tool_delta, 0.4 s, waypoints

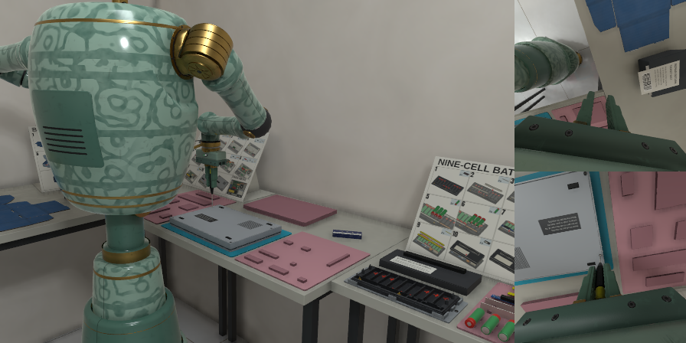R -158 389 1494, 1 100 0, -74 1 67, 14. L -585 307 1503, 0 100 1, -25 -1 97, 22. Base. Camera 506, 0 22 97, 100 -1 0

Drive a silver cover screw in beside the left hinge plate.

R500500500500500575487
